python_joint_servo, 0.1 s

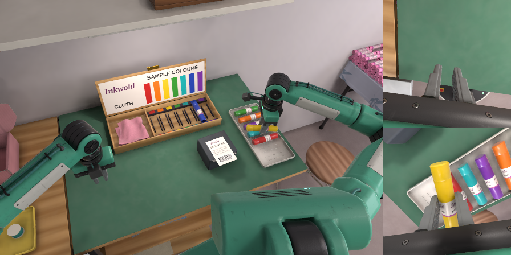R joints 83 75 -78 117 91 -96 -21, 482 -402 122, -1 0 -100, 89 -46 -1, 25. L joints 88 49 -77 117 94 -101 63, 503 210 162, -1 0 -100, -8 -100 0, 18. Torso joints 527. Camera 42 160 913, 54 -31 -78, -44 -90 4
right.servo_j([1.441, 1.305, -1.353, 2.036, 1.589, -1.677, -0.366])
right.gripper.move(0.025)
left.servo_j([1.539, 0.860, -1.351, 2.040, 1.644, -1.756, 1.101])
left.gripper.move(0.018)
torso.move(0.527)

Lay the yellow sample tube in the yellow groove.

right.servo_j([1.443, 1.138, -1.347, 1.948, 1.571, -1.696, -0.089])
right.gripper.move(0.000)
left.servo_j([1.539, 0.861, -1.350, 2.043, 1.645, -1.756, 1.102])
